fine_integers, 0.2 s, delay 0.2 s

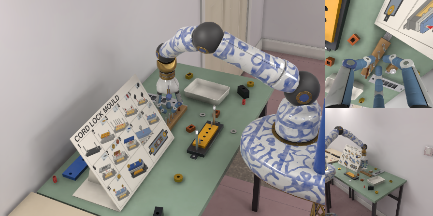R 571 -56 87, 1 0 -100, 100 1 1, 22, tips 0 -19 146, 17 9 146, -16 9 146. Base. Camera -198 1341 1209, 41 -71 -57, -88 -46 -5
57074,-5630,8715,22074,22284,42,2173,0,-1875,14633,1655,936,14625,-1633,938,14642,0,0,0

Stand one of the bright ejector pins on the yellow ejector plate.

57040,-5523,6435,22069,22275,60,2212,0,-1948,14616,1688,902,14652,-1628,991,14668,-4,-1,-2
